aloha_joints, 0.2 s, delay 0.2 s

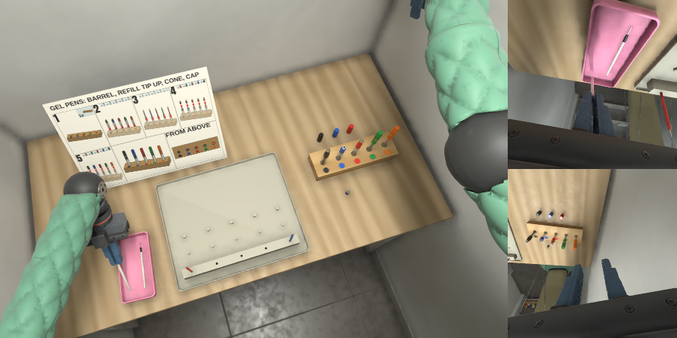R joints 108 -13 114 46 51 101 -46, 993 -382 414, -30 -8 -95, 28 -96 0, 30. L joints 90 48 -111 73 105 -106 13, 792 489 117, -60 11 -79, -18 -98 0, 5. Torso joints 724. Base. Camera 534 220 1068, 34 -14 -93, -38 -92 0
[1.574, 0.833, -1.941, 1.269, 1.833, -1.852, 0.233, 0.04, 1.881, -0.220, 1.997, 0.796, 0.895, 1.754, -0.803, 0.27, 0.724, 0.000, 0.000, 0.000]

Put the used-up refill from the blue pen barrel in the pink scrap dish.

[1.540, 0.838, -1.932, 1.276, 1.776, -1.673, 0.225, 0.06, 1.880, -0.222, 1.997, 0.801, 0.896, 1.751, -0.805, 0.27, 0.726, 0.000, 0.000, 0.000]
